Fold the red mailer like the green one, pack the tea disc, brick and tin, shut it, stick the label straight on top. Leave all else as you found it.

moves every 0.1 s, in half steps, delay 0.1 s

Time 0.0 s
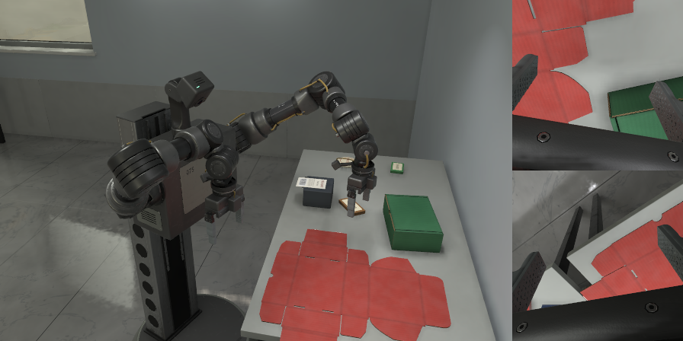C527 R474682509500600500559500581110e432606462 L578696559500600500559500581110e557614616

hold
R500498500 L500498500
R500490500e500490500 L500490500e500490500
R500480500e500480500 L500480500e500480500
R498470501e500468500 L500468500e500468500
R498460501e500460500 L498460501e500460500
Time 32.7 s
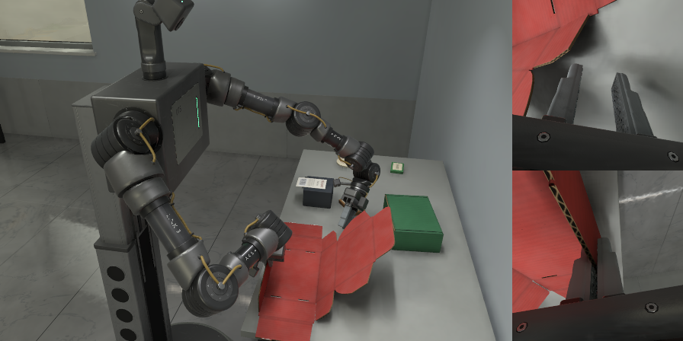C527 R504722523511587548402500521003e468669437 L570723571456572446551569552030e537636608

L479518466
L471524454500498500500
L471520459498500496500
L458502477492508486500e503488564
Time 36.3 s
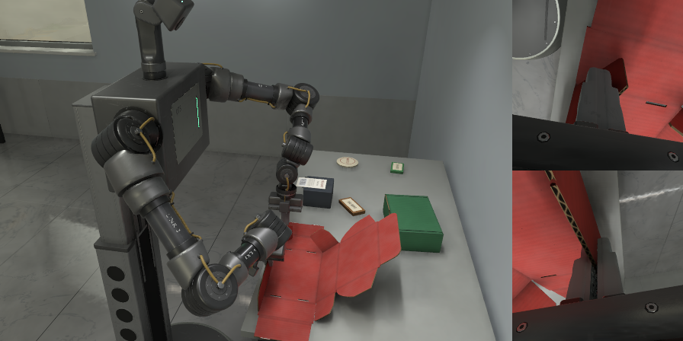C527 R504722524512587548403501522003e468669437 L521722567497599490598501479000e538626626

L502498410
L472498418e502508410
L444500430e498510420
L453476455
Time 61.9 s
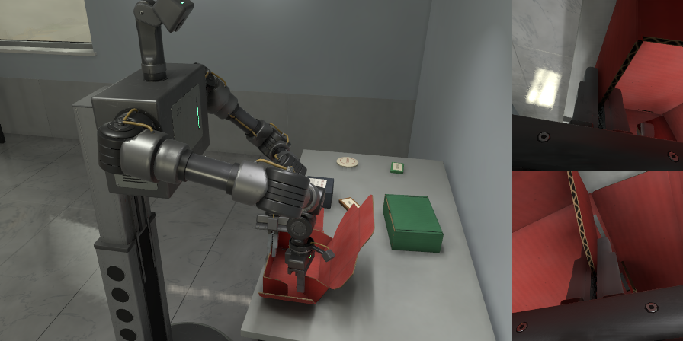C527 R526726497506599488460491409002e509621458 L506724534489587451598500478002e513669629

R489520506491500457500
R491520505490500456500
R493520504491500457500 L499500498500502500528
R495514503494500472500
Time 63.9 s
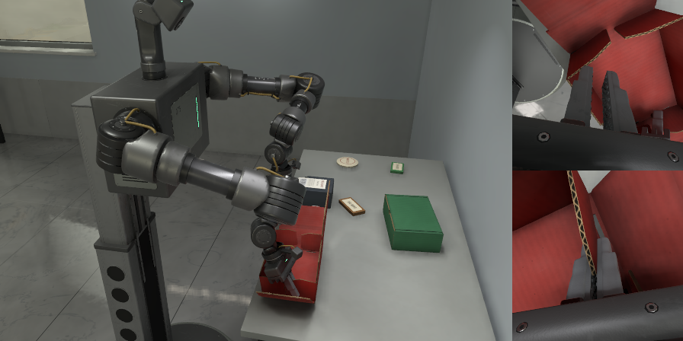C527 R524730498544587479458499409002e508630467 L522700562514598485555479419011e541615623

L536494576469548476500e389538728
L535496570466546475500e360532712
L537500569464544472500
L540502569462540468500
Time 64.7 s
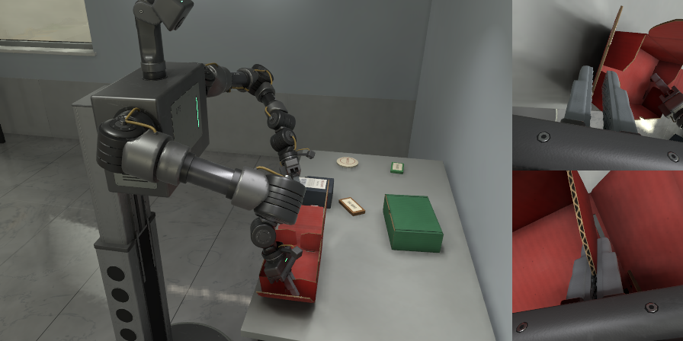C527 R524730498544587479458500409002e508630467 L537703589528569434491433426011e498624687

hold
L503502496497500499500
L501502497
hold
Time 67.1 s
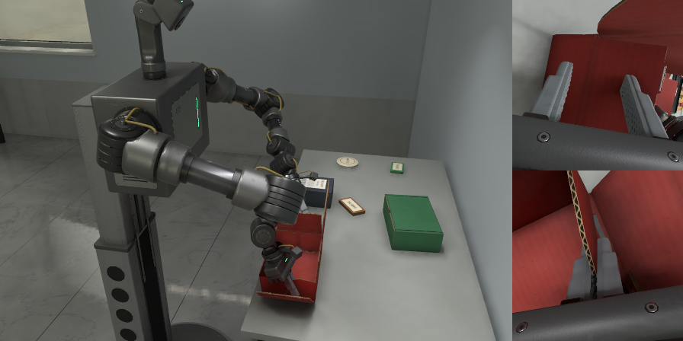C527 R524730498544587479458499409002e508630467 L538707557534558426485426435048e510643668

L492528464508500498504
L491534471512500498500
L492538477516502496500
L495544482527502495500
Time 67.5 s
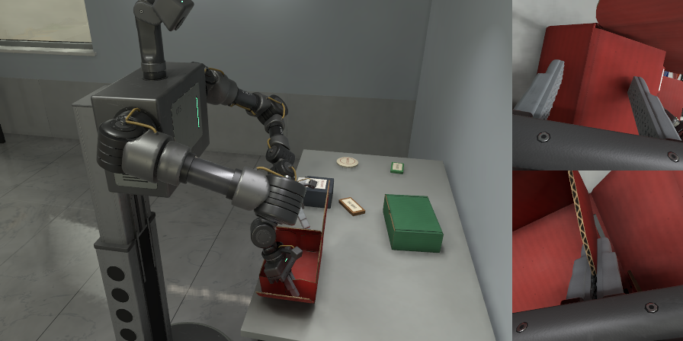C527 R524730498544587479458499409002e508631467 L537712550535561429484429432064e513648661

L496546488536500492488
L497540495544500490500
L499534503549500490477
L501528506552500490500
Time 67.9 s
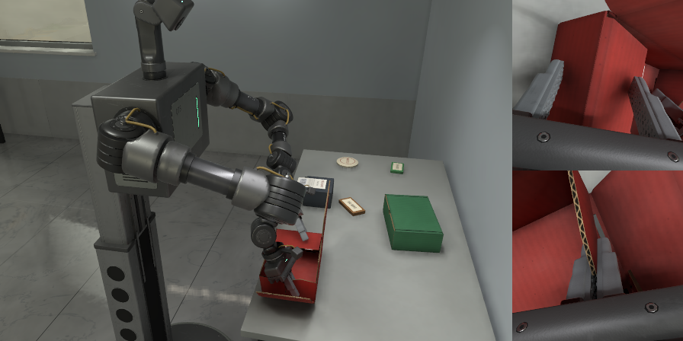C527 R523731498544587479458499409002e508630467 L536719548538572442481445419060e518651651

L499524503552502490490
L502524504551502489490
L503524505551500489490
L502524504549500490500e523510340
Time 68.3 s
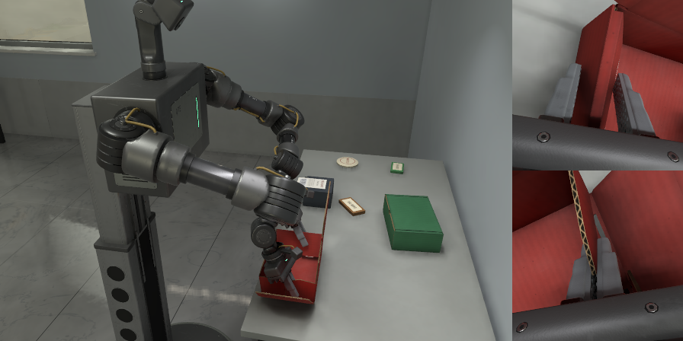C527 R523731498543588479457499410002e508631467 L536724549544584469477477405032e526650633

L504518503543500491496e526480338
L508506511528500494500e525464395
L509500516512498498490e517470459
L506500515504498500490
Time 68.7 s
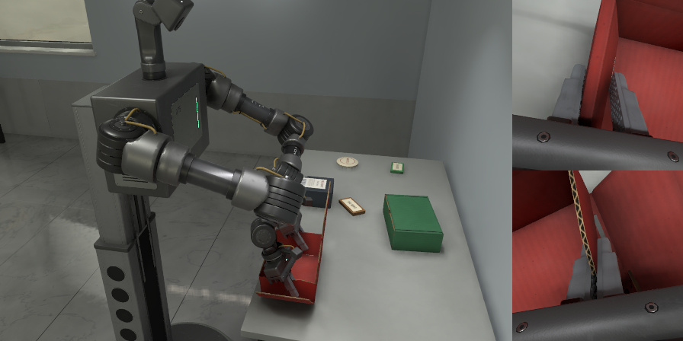C527 R523731497543588479457499410002e508631467 L536727550550586492476504403024e531648607

L501502506501498502492
L502502504501500502492
L502504499500500500494
L502510499496498502495
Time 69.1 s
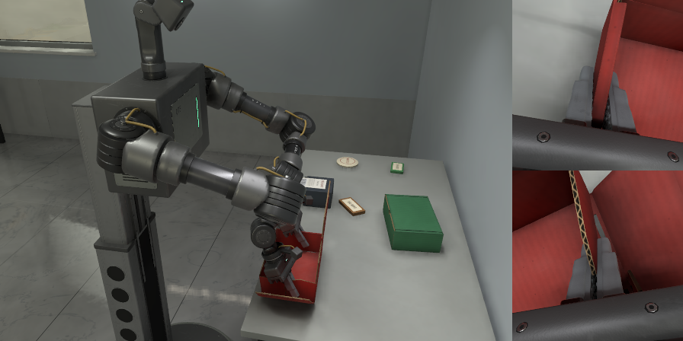C527 R523731498544588479458500409002e508631466 L537726552549586492477504403010e532646608

L503512501494498501495
L503510501496498502500
hold
hold
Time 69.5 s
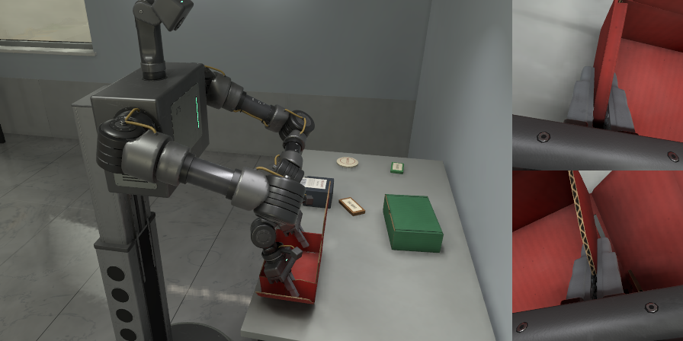C527 R523731498544587479458499409002e508631467 L537727552549587488477500403008e532646612

R503504501499500494517 L503508501500498500510
L503508501500498500507
hold
L502504504
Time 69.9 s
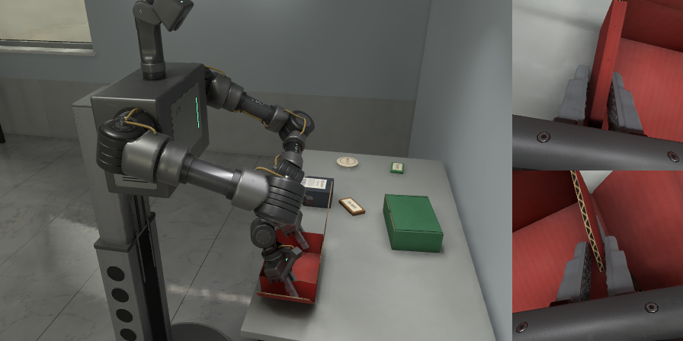C527 R523731498544587479458499409019e508631467 L537727552549587489477500403016e532646612

R502506499500500496500
L502510504
R501504497 L502520504
R501482497 L502528504
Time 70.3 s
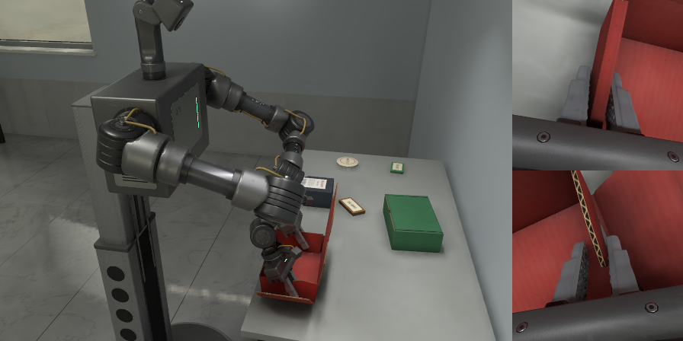C527 R524730498545587479458500409019e508631467 L537728552548587489477500403016e532647612

R501448497 L504534503
R503420496501500497500e521428509 L505534504
R500412491504498498500e521406509
R492418477508498498500e513412477 L506516503
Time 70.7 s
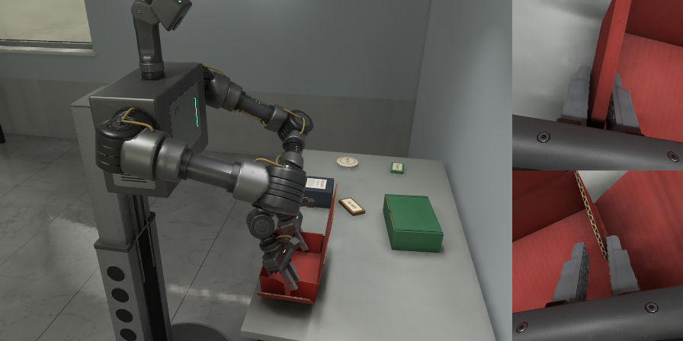C527 R523720497547586480458501409019e510625467 L536729552545589489477500403016e532647613

R483430459514496497500e496432429 L508498502499500489484
R471440438524494494500 L508492502498500488500
R460446422531492490500e432464302
R456454422531492490500e387490270
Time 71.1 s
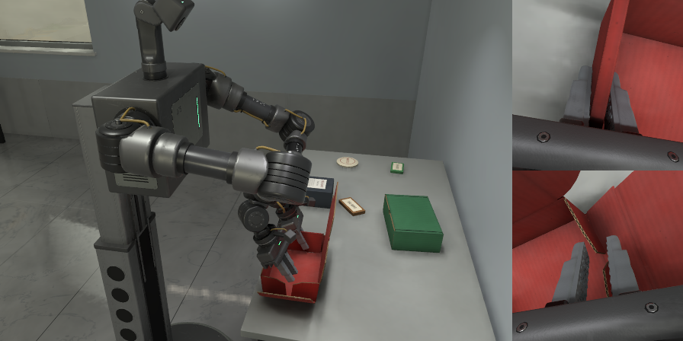C527 R519706489550586491461513409019e509610455 L537728552545588489477500403009e532646613

R458462430529492491500e339520264
R465466439525494491500e304548283
R473476446527494490493e273564318
R481486447531492490500
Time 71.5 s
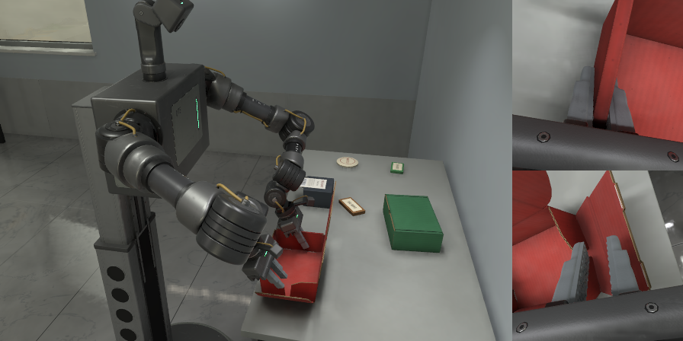C527 R511699476555583509466532411019e483612413 L537728552547588489477500403009e532647613

R485498447535490488500
R492506443540488485500
R496522438550486480500
R500532436554486478500
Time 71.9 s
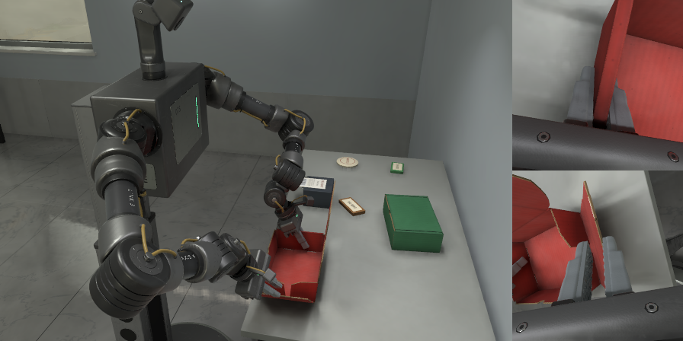C527 R508699466559575532474554420012e443620392 L537728552547587488477500403009e532647613

R499524453538490482500
hold
hold
hold
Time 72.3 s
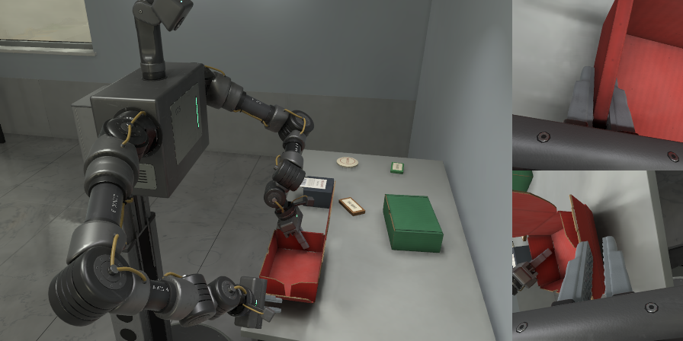C527 R507702459563560550485572432012e428622390 L537728552547587489477500403009e532647613

hold
hold
hold
hold
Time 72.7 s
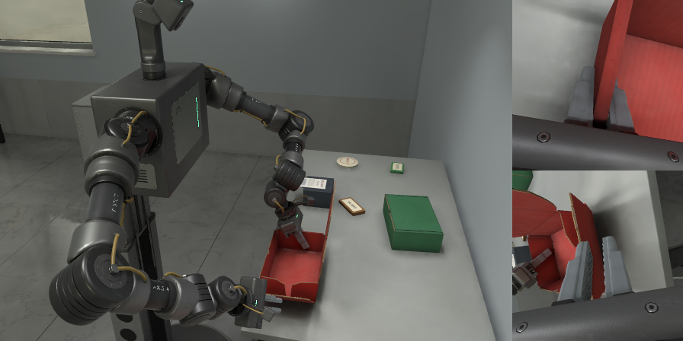C527 R507703459563560549484572432012e428622390 L537728552547588489477500403009e532647613

R502502499
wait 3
R515528510
R530556522500502500500
R545570537
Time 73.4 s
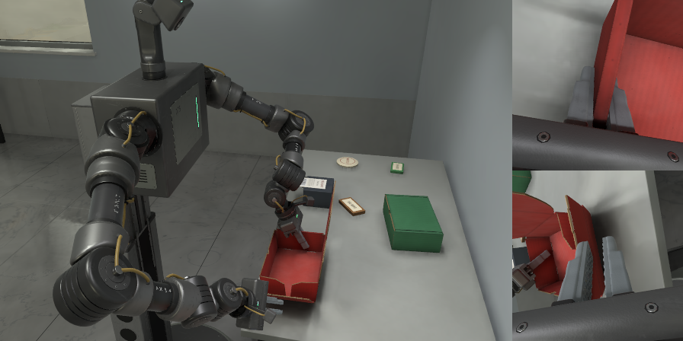C527 R509706460563560549484572432012e429623390 L537728552547587489477500403009e532647613

R551558541500502500506e571552530 L503504501
R541522542e554528521
R521486539502500499513e530506509
R509468538
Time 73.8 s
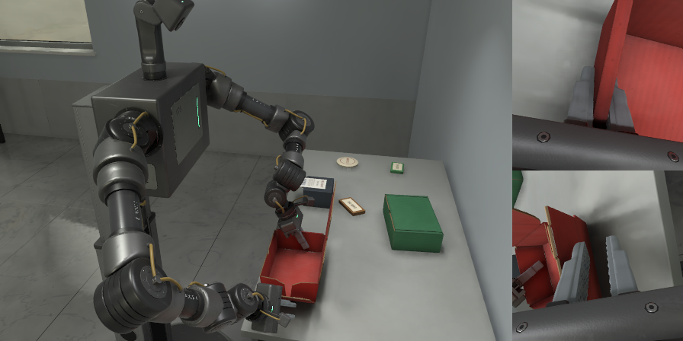C527 R518713468563560549484572433025e442633395 L537728552547588489477500403009e532647613

R508468541503500501506
R510474544503500501500
R514478547504500500506
R512484548
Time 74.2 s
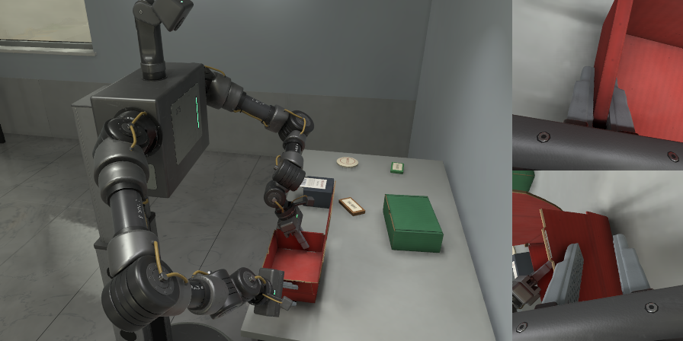C527 R519709475563559550484573434037e445632396 L537728552547588489477500403009e532647613

R512488548502500499505
R511494551
R513500550500500500505
R513506550
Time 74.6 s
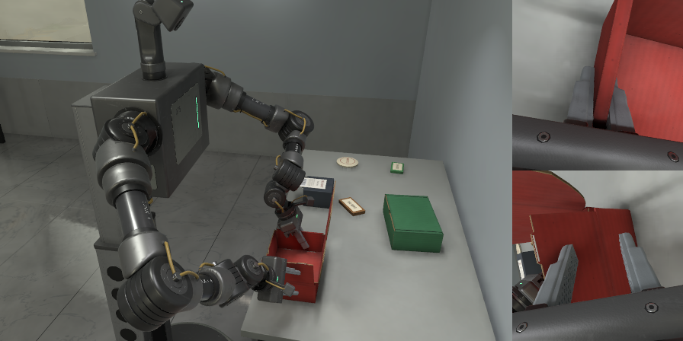C527 R521706484564558551484574435047e450635399 L537728552547587489477500403009e532647613

R512510548500500500509e538522528
R509518547498500501500
R509524543496500500506
R510530535492500502500
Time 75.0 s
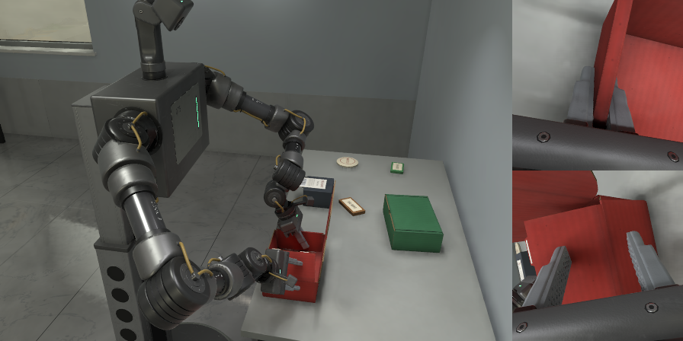C527 R524710494564559550484573434062e458641405 L537728552547587488477499403009e532647613

R508534527486500503500
R504542520478500505500
R501550515468498508491
R500546509458498511500
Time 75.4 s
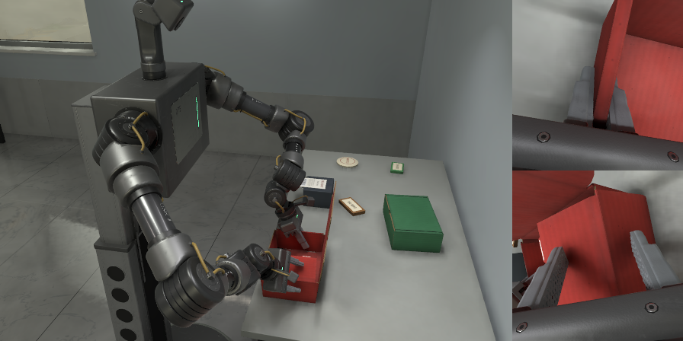C527 R525716498563565543482566427062e463645410 L537728552547588489477500403009e532647613

R499538503451500515480
R498530496447500515500e591480564
R497528499449498514490e596482582
R498528496448498512490e598488602
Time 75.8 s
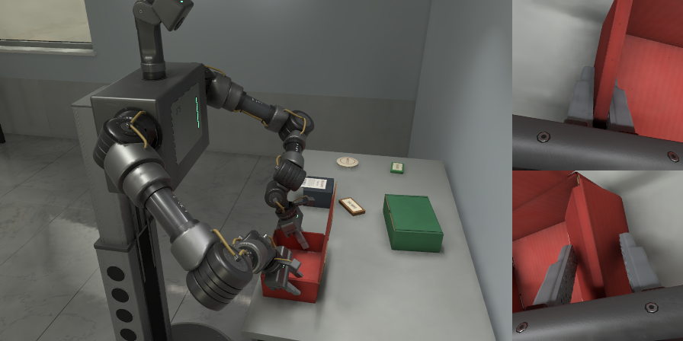C527 R525722498556580520478538410038e476643419 L537728553546588490478500403009e532647613

R499526494449500514490e595500622
R501524493450500513500e587504640
R502520495454500511497e577498643
R501510488468500508500e552486597
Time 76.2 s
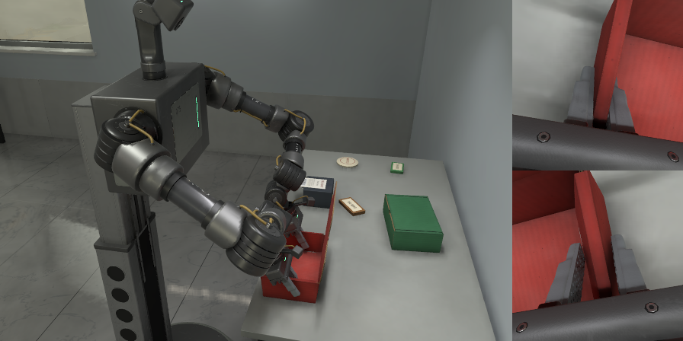C527 R524726497550586492477504403025e494642440 L537728553546588490478500403009e532647613

R499502482484502504490e526480540
R498500483496502502490e507486505
R498504488498502501490
R501510493503502501491
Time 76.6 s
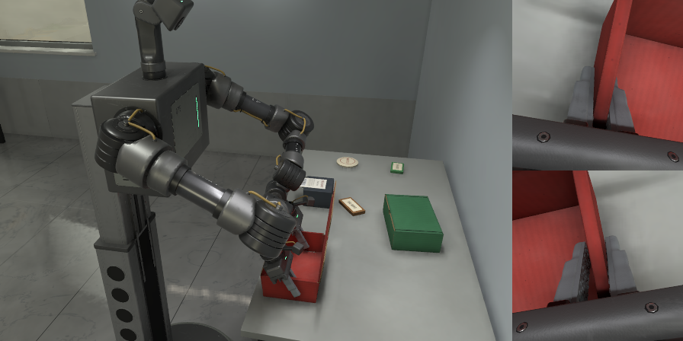C527 R524726495548586485477496403017e500639451 L537728552547588489477500403009e532647613

R502510495509502500492
R502510495507502501493
R501510497503502501495
R501508497498500501495
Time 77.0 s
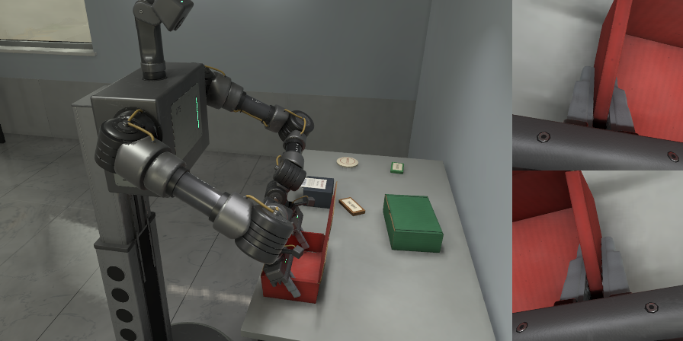C527 R524727495549587489477500403010e498639446 L537728552546588489478500403009e532647613

R499506498500500500495
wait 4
R499506498500502500510 L502500499499502494522
R501506497500502500507
hold
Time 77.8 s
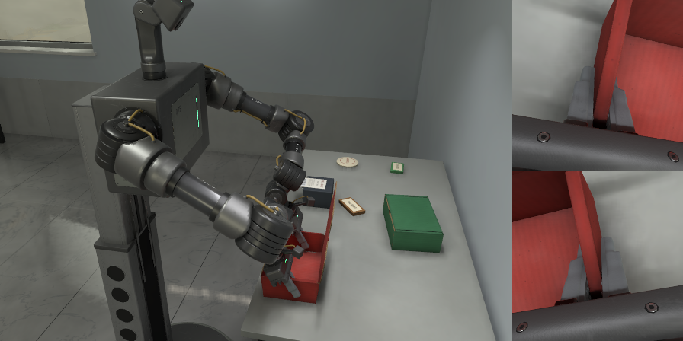C527 R524727495549587489477500403009e499639446 L537728552546588489478500403008e532647613

hold
hold
hold
R500508500
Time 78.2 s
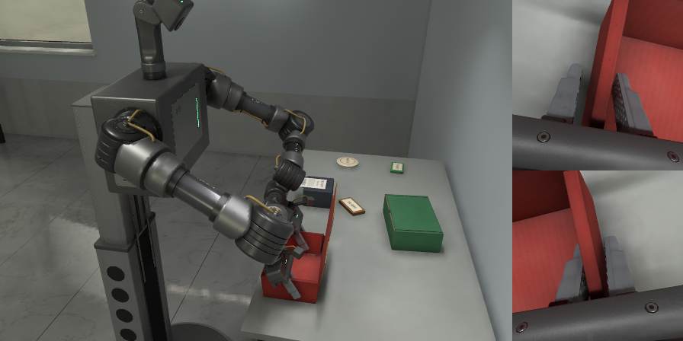C527 R524728495548587488476500403016e498639446 L537728552547587488477500403031e532647613

R500518500
R500526500
R501534497
R501536497 L496488502e505492488
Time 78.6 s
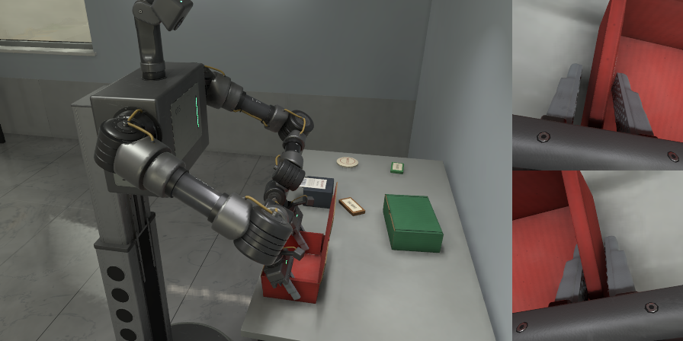C527 R524729495547588489477501403016e498640446 L537728552548587488477500403031e532647613

L486456503e523460463
R499510498495502491514 L482428505497498499500e538418439
R491474500496502488500e509500520 L483416511499494503500e545382423
R481438503e532462539 L489420526498482508500e540368440
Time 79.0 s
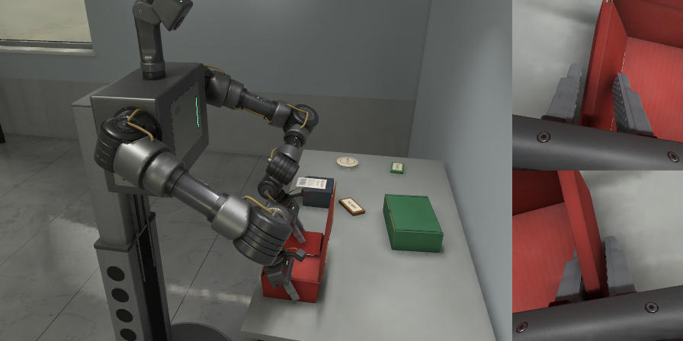C527 R523729495544589490477500403016e498639445 L534719553548587487477498403031e535640608

R479410502e555414557 L491426543495466516500e531370474
R474408494501512497500e559386559 L492436561489448526500e524376519
R473416478507528505500e544376535 L496444573487436534500e520380555
R470428457517546514500e524372498 L500448575486430537500e509398593
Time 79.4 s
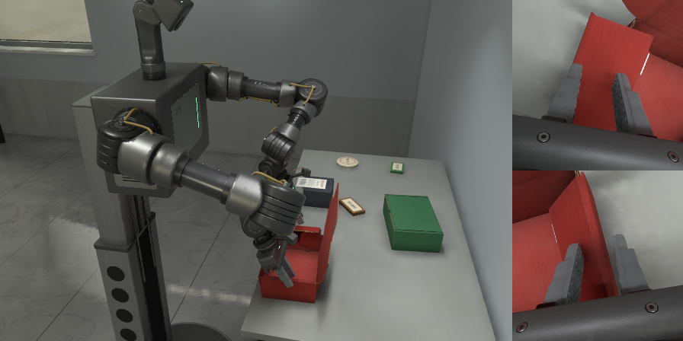C527 R518714495547588489473502404030e506627453 L532705561540592493502492400030e542616602

R465438439525562521500e499382448 L500448572484428538500e497424617
R461444428530572527500e470404402 L498448572484428538500
R458444427534578529500 L498446572484428538500
R460442431534578529500 L497446570484428538500
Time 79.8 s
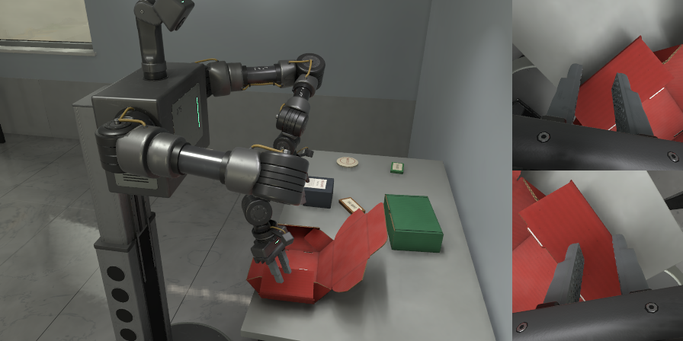C527 R512702484530595489436511424030e506605446 L532695575518598497550488414030e542599622

R461444432533578528500 L498448569483428536500
R465444435533576528500e398468369 L499460553487444530500
R465444435535576527500 L500478530492468518500
R473454446527562522500
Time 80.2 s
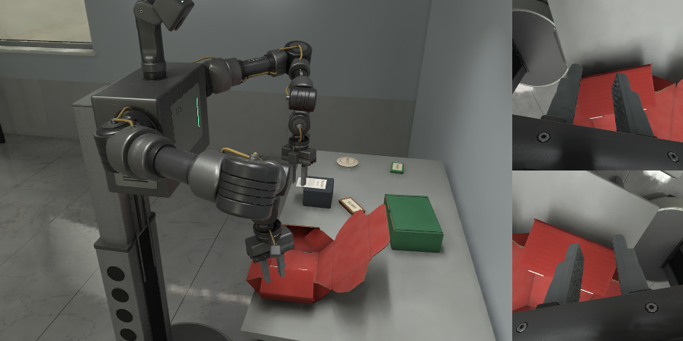C527 R505691471509600501406509468030e491596420 L532687587498600490582496443030e534594648

R486476469516534512500
hold
R501500502
hold
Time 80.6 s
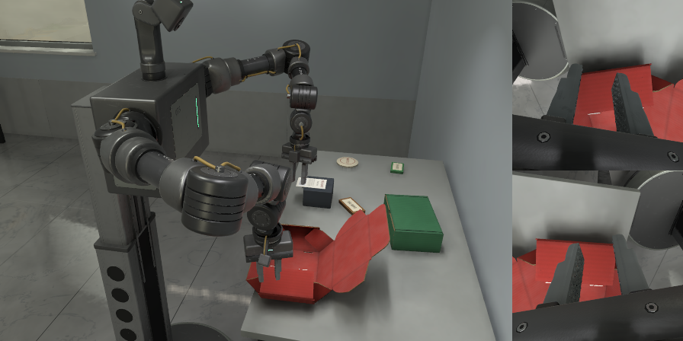C527 R502686465503599510401504490030e478594408 L532686587497599490583497445030e533593650

hold
hold
hold
R496500497 L499500498
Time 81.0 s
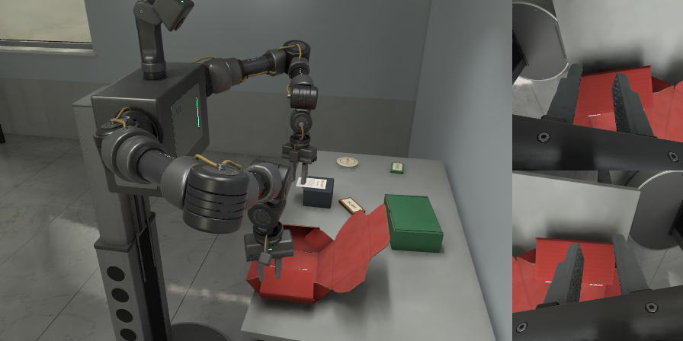C527 R502686466503600510401504489030e478594408 L532686587497599490583497445030e533593650

hold
hold
hold
hold
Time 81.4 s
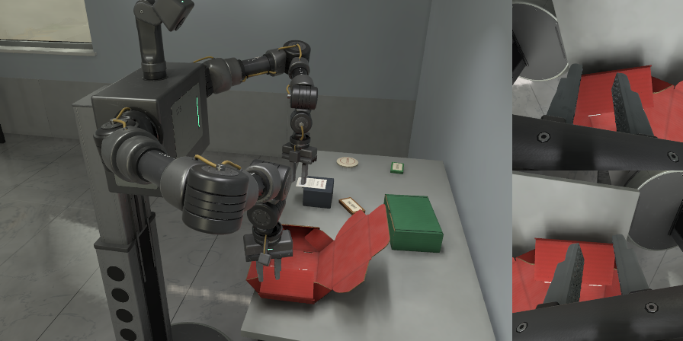C527 R502686466503600510401504489030e477594408 L532686587497599490583497445030e533593650

R509504513503474501512 L464522472471500493500
R519508526503448501500 L429544445442500486500
R524510537503434501500 L408552434427498483500
R523508538503434501500 L414544437427496483500e407628609
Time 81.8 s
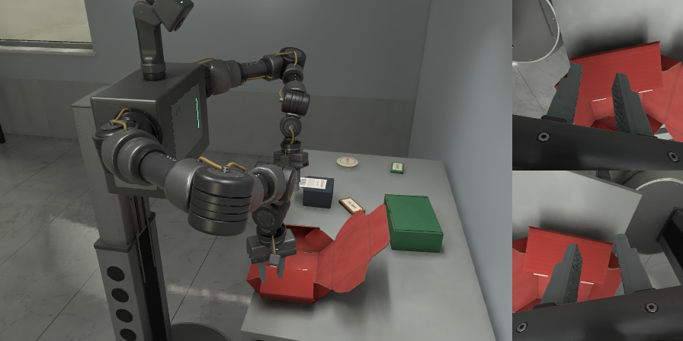C527 R504688469499599511407503463042e481595411 L521693579504593462582476448030e526607663

R521510534504438500500 L420540441434496483500e396628594
R519510526504444500500 L428536443443494483500e399622570
R519510524504444500500 L432536441452492483500e407624543
R520510525504442500500 L440540439469484480500e428636500
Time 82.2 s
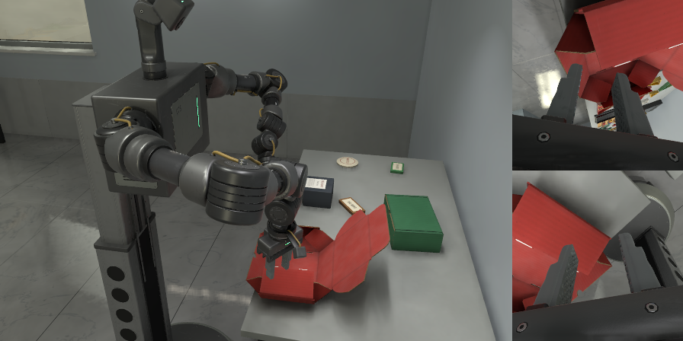C527 R508689475495599512425504434042e486595416 L508699569512573433580453463030e513625675

R521510530504440500500 L445544436487476480500
R522510532504442498500e533496541 L452546435499472482500
R522510532504444498500 L457544437507472483500
R520508533504446498500 L460544438510474485500
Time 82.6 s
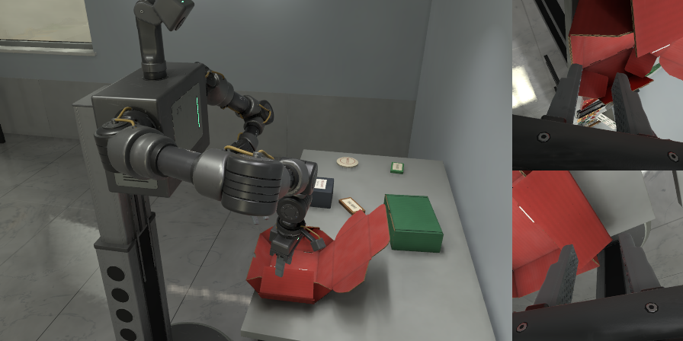C527 R512691480490599512457506410042e492596423 L498707556531565430577440478030e499654670

R519510540503450501500 L471552434512478489500
R521510548503458501500 L489560424510484493500e403610387
R522512563503470501500 L508558430504490495500e465560410
R526514577 L522550447e510522442
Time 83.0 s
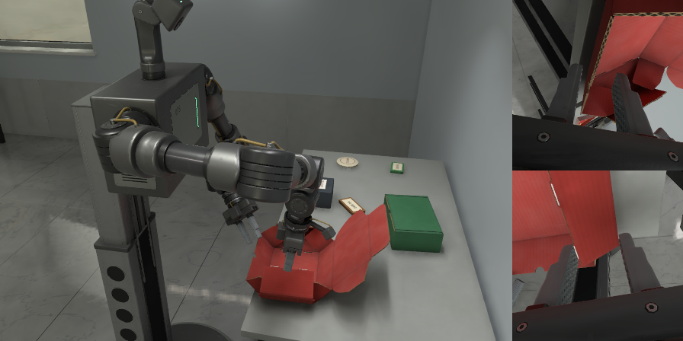C527 R516693489486599510486508401042e500596432 L494717543543567439575436484030e476682651

R526516590500494500500 L528542462e529504466
R524516600 L525538466500500500469e532500471
R517510577 L517526477e523498479
L508512489e510498490
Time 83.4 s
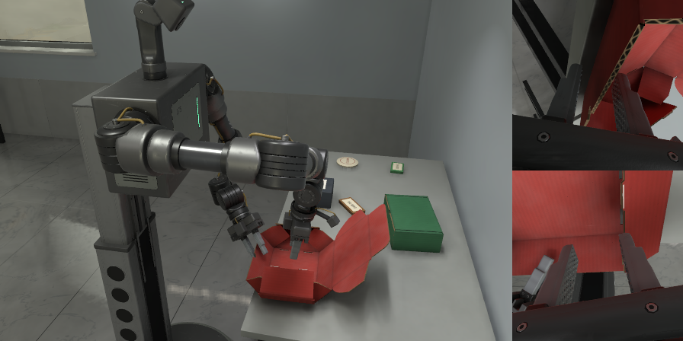C527 R521696506485598510491508401042e507599448 L499726535544566440575436485030e480685642

R501502506 Le504498498
hold
hold
hold
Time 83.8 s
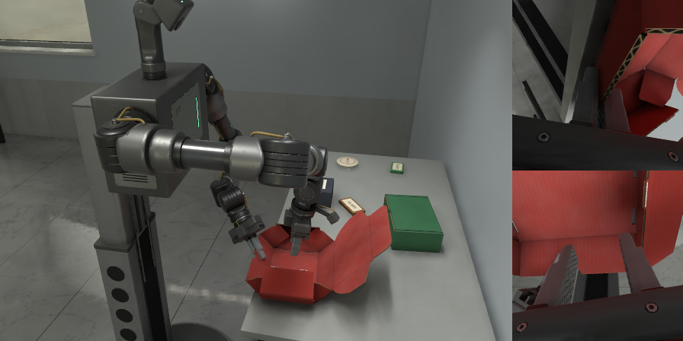C527 R521697508486598510491509401042e509600452 L499726534544566440575436485002e481685641

R500512500 L502498499501500511500
R500526500 L505496497504500520500
R501538497 L509492495504500529500e590454506
R502542499 L509492495505502531500e613438498
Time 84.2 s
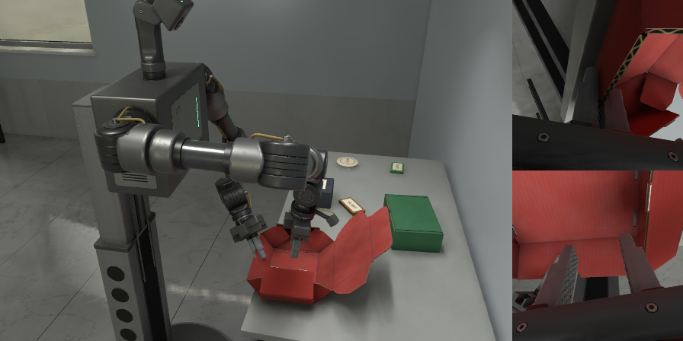C527 R521699508486598510491509401042e509601452 L499726534539571441580443484002e485683641

R502544499 L509494500506502533500e623428484
R500544500 L508496502508500536500e614428468
R498544501 L509498504509500538500
R498544501 L511500503509500538500
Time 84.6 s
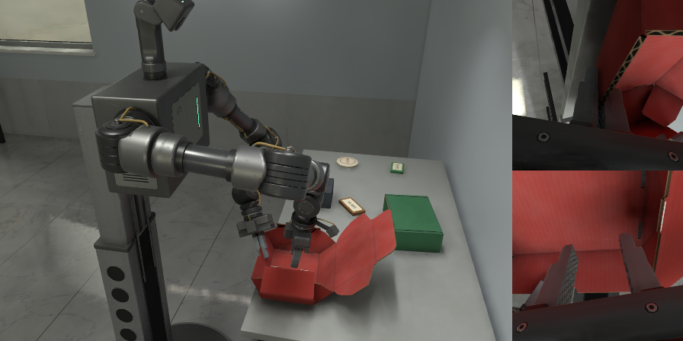C527 R522708508485598510491509401042e509607454 L501725533523579444591462482002e505672639

R499534498 L513500500511500546500
L518498499512500557500
R499502485 L515498499510500549500
R494500464 L507498501506500528500
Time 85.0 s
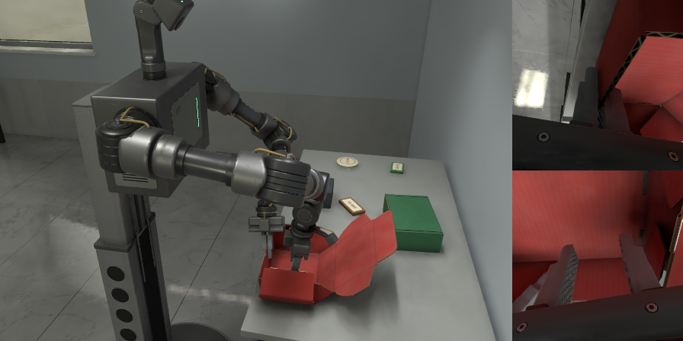C527 R521713508486598510491509401042e509612455 L504724533497586449598492480002e518662630

R489500447
R487498441
R487498441
R488500443 L500500500
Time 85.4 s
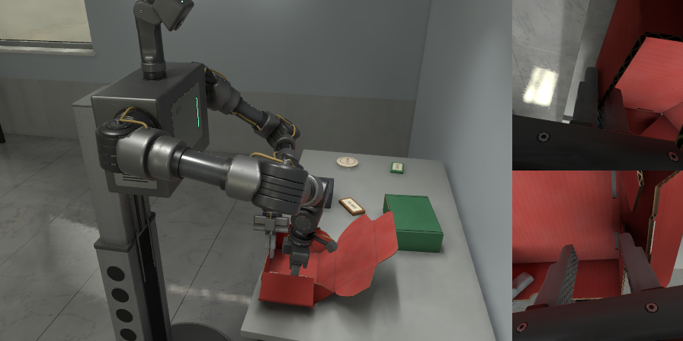C527 R520713498486599510491509401042e507611447 L504724533491587451598499480002e521659628

R491502457e488492470
hold
hold
hold
